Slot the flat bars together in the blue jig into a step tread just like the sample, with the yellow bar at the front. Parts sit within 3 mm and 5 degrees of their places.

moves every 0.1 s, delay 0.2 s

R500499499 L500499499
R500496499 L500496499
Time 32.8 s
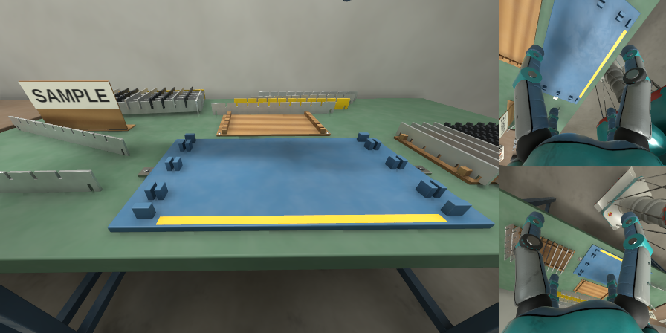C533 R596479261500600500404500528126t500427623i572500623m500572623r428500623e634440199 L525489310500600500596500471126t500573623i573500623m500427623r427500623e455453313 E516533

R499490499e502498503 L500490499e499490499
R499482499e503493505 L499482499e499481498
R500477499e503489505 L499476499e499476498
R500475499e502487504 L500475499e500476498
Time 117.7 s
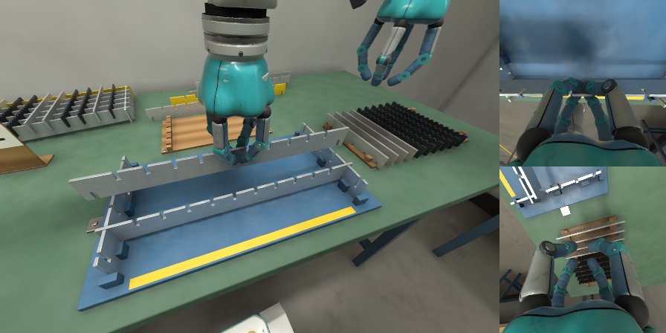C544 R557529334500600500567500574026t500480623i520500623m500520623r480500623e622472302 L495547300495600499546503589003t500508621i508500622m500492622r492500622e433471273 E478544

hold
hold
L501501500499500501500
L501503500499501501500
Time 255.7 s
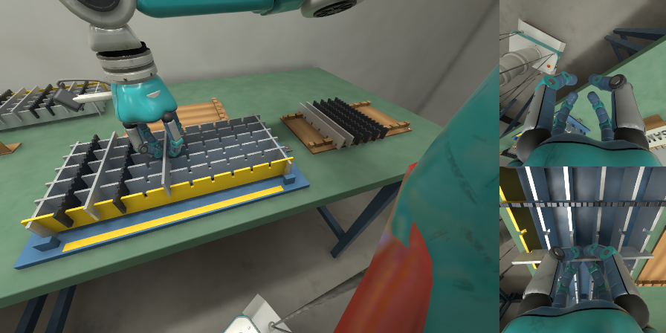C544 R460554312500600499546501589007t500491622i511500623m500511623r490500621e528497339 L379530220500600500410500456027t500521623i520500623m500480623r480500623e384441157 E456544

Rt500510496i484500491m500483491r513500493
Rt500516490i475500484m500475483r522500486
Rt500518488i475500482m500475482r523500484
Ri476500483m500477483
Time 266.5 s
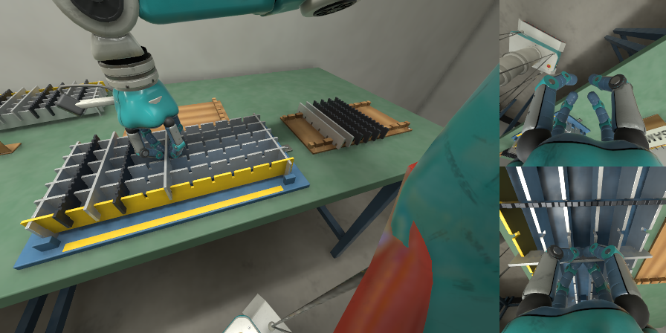C544 R460555312499600504547497588003t500492620i509500620m500508621r491500619e528496339 L379530220500600500410500456027t500521623i520500623m500480623r480500623e384441157 E456544

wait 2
R501498498
R501496498501500500500
R501494499
R501492499501499501500
R501491499501500501500
R500492499501500501500
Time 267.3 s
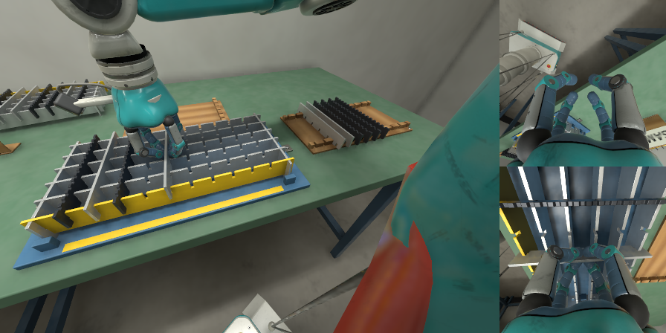C544 R461555312499600505546496589003t500492621i509500620m500508621r491500619e528496339 L379530220500600500410500456027t500521623i520500623m500480623r480500623e384441157 E456544

R500492499502500500500
R500492500502500500500
R501493499
R501493499501500501500
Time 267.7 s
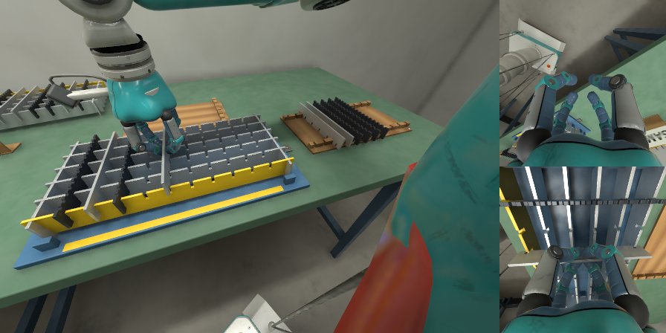C544 R461552312498600506546495589003t500492621i509500620m500508621r491500619e528494340 L379530220500600500410500456027t500521623i520500623m500480623r480500623e384441157 E456544

R501492499
R500492499502500501500
R500493499
R501493499501500500500
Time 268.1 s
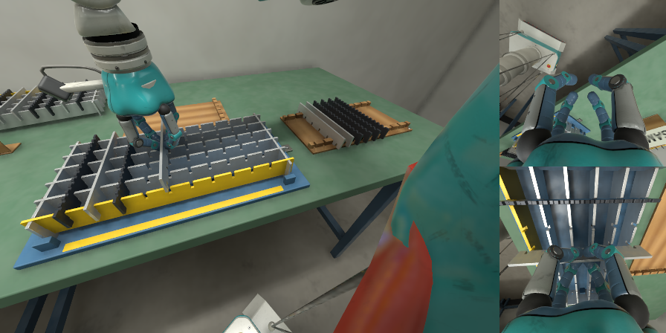C544 R461549312497600508546494589003t500492621i509500620m500508621r491500619e527493340 L379530220500600500410500456027t500521623i520500623m500480623r480500623e384441157 E456544

R501494500501500500500
hold
hold
hold
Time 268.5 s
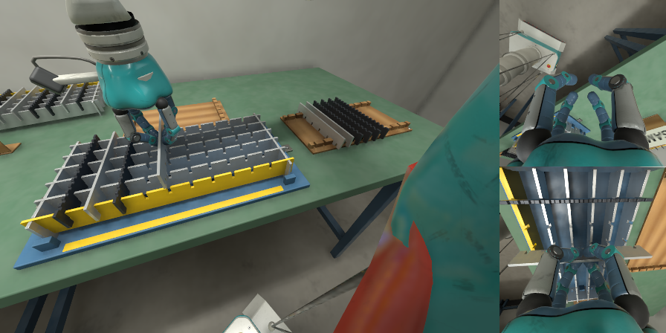C544 R461547312497599510546493589003t500492621i509500620m500508621r491500619e527492341 L379530220500600500410500456027t500521623i520500623m500480623r480500623e384441157 E456544

R500500499
R500503499
R500504500501500501500
R500504501
R500504500501500501500
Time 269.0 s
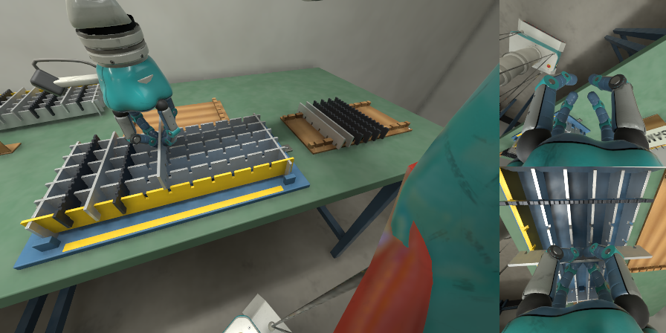C544 R461548312497599510546492589003t500492621i509500620m500508621r491500619e527492340 L379530220500600500410500456027t500521623i520500623m500480623r480500623e384441157 E456544

R502504499
R504503499
R504502499
R501502499
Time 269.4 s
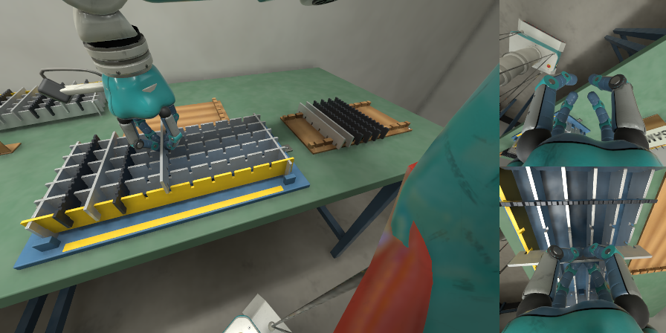C544 R461550312496599512546492588003t500492621i509500620m500508621r491500619e527493340 L379530220500600500410500456027t500521623i520500623m500480623r480500623e384441157 E456544

R498502500
R498502500
R501502500
R504502499
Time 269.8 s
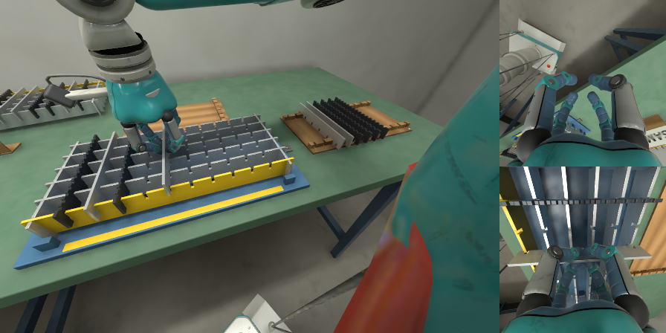C544 R461552312495599511546492588003t500492621i509500620m500508621r491500619e528494340 L379530220500600500410500456027t500521623i520500623m500480623r480500623e384441157 E456544

R502502499
R499502500
R498502500
R501503500499500499500
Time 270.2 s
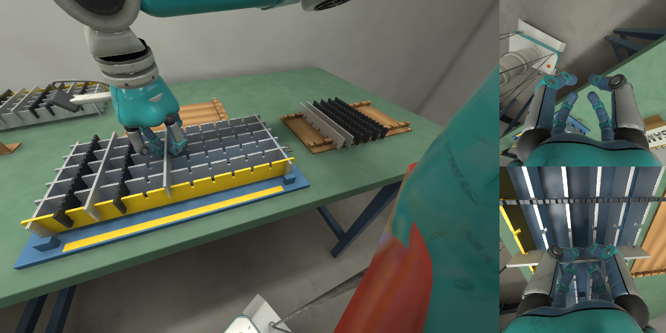C544 R461553312495599511546492588003t500492621i509500620m500508621r491500619e528495340 L379530220500600500410500456027t500521623i520500623m500480623r480500623e384441157 E456544

R503503500
R503503500498500499500
R502504501497500499500
R501505501496500499500
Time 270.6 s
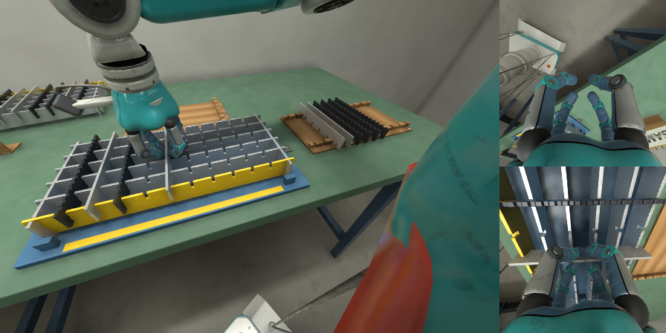C544 R461555312496599510546493589003t500492621i509500620m500508621r491500619e528495340 L379530220500600500410500456027t500521623i520500623m500480623r480500623e384441157 E456544

R501505501497501499500t500507496i489500493m500488493r510500494
R501504501t500501500i499500500m500499500r500500501
R501503500499500499500t500500499i500500501m500501500r499500500
Rt500501500i499500500m500500499r500500501
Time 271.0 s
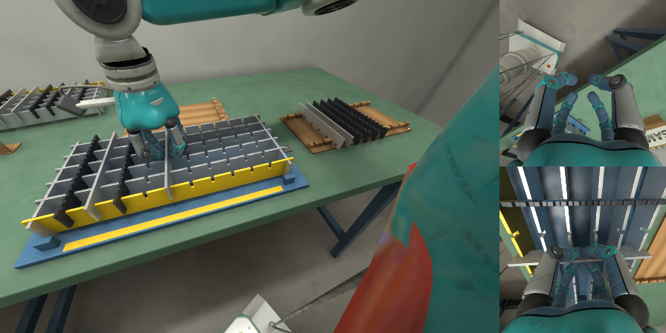C544 R460556312497600506546496589004t500491621i509500620m500508621r491500619e528496340 L379530220500600500410500456027t500521623i520500623m500480623r480500623e384441157 E456544

Rt500501499i499500499m500499499r501500500
Rr501500500
Rt500502499
Rt500503499i494500498m500494498r502500500
Rt500510494i484500491m500484490r512500493
Rt500516490i477500484m500477484r520500487
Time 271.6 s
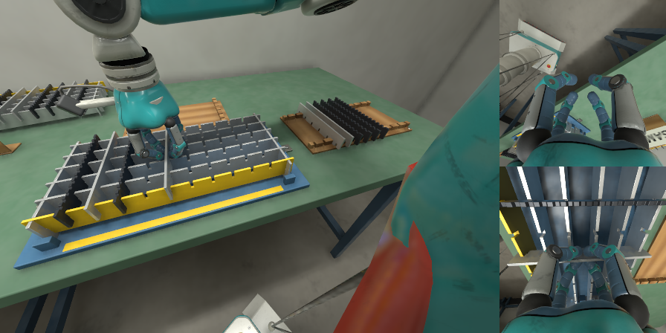C544 R460556312498600505545497589007t500490621i510500621m500510621r491500619e528496340 L379530220500600500410500456027t500521623i520500623m500480623r480500623e384441157 E456544

Rr520500486
hold
hold
R502501499502501501500
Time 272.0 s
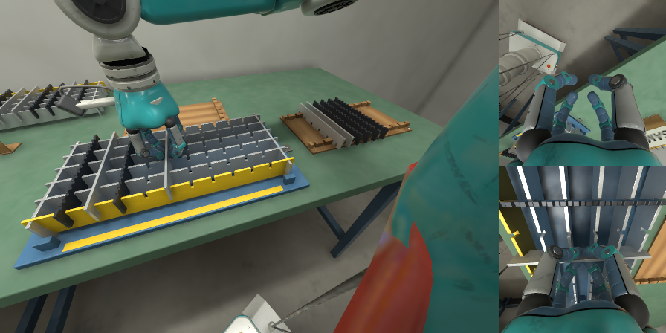C544 R460556312498600505545497589003t500492621i509500621m500508621r491500619e528496340 L379530220500600500410500456027t500521623i520500623m500480623r480500623e384441157 E456544

R503499499504501501500
R504498498505501502500
R503499498503500501500
R502501500499500500500
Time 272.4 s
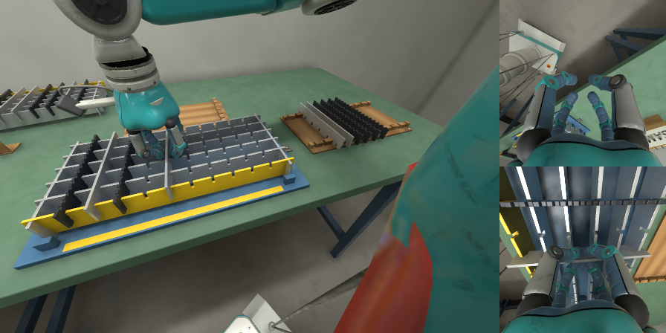C544 R461555312497600507546495589003t500492621i509500621m500508621r492500619e528496340 L379530220500600500410500456027t500521623i520500623m500480623r480500623e384441157 E456544

R501504500497501499500
R501505501497501498500t500509495i485500491m500486491r513500492
Rt500502499i496500498m500496498r503500498
R501504500t500499500i501500500m500501500r499500500
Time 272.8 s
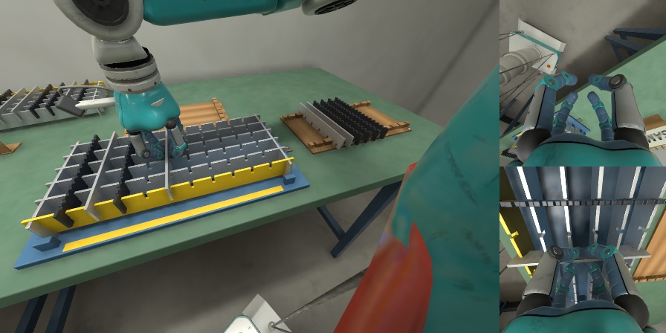C544 R461555312496600508546495589003t500492621i509500621m500508621r492500619e528496340 L379530220500600500410500456027t500521623i520500623m500480623r480500623e384441157 E456544

R501503500
hold
hold
Ri498500500m500497499r498500502
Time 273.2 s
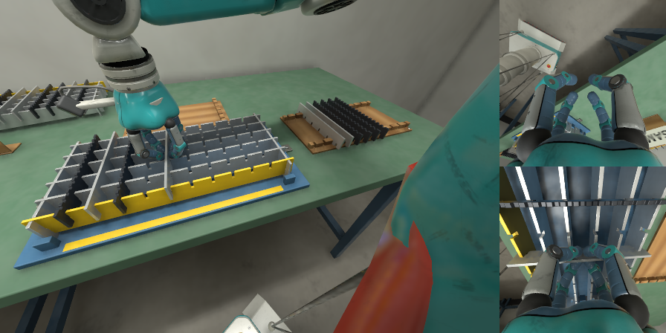C544 R460556313498600506546496589007t500490621i510500621m500510621r491500619e528496340 L379530220500600500410500456027t500521623i520500623m500480623r480500623e384441157 E456544

Rt500508496i488500494m500487493r508500496
Rt500515491i479500486m500478485r517500489
Rt500515490i478500484m500478484r519500487
hold
Rt500514491
hold
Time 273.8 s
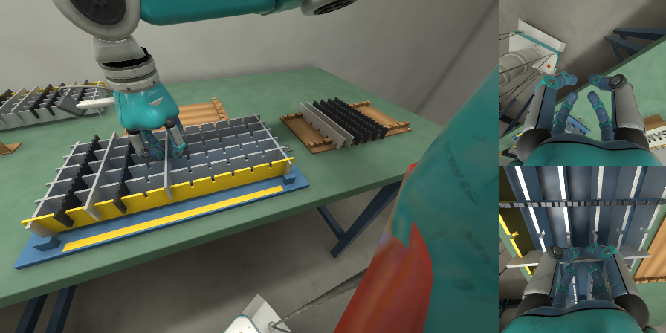C544 R460556313498600506546496589003t500492620i509500621m500508621r491500619e528496340 L379530220500600500410500456027t500521623i520500623m500480623r480500623e384441157 E456544

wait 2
R501500499501500500500
R501498499
R501495499501500501500
R501493499502500501500
R501492499
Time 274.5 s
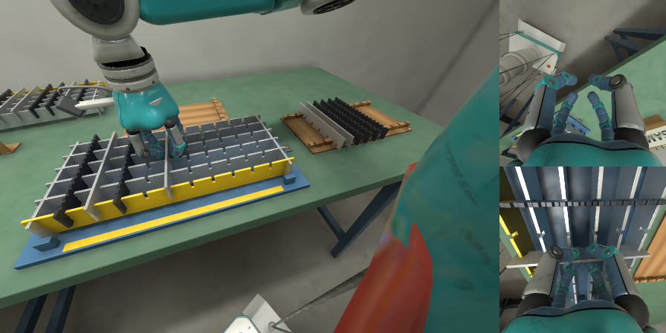C544 R461555312498600507546495589003t500492620i509500621m500508621r491500619e528496339 L379530220500600500410500456027t500521623i520500623m500480623r480500623e384441157 E456544

R501492499
R501492500501501501500
R501492500502500501500
R501493499
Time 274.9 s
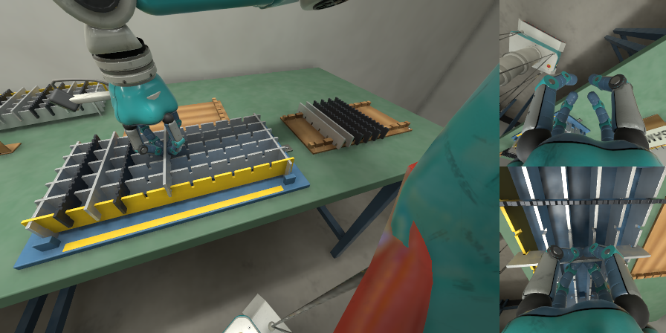C544 R461553312497600509546494589003t500492620i509500621m500508621r491500619e528495340 L379530220500600500410500456027t500521623i520500623m500480623r480500623e384441157 E456544

R500493499501500500500
R500492499501501501500
R500492499502500501500
R501493499
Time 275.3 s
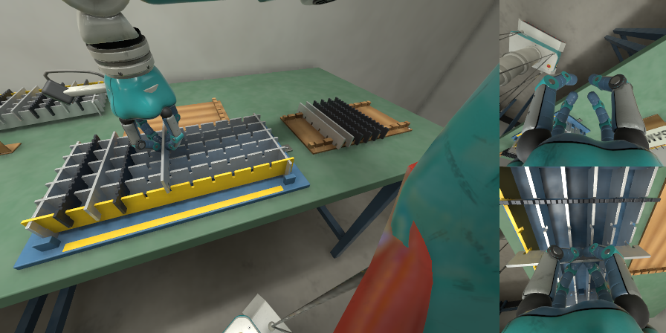C544 R461550312496599511546492588003t500492620i509500621m500508621r491500619e528493340 L379530220500600500410500456027t500521623i520500623m500480623r480500623e384441157 E456544

R501493499501500500500
hold
hold
hold
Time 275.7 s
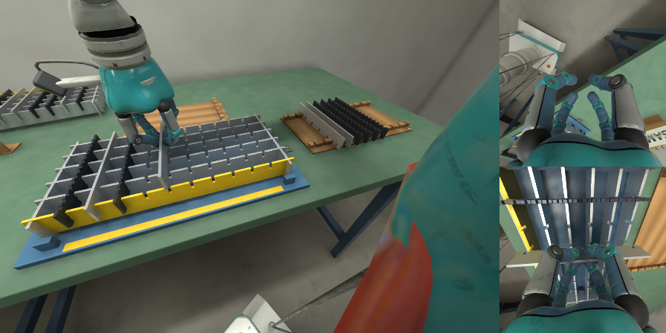C544 R461548312496599513546491588003t500492620i509500621m500508621r491500619e527492341 L379530220500600500410500456027t500521623i520500623m500480623r480500623e384441157 E456544

hold
R500501500501500500500
R500504500
R500505500
R500504500501500501500
R500503500
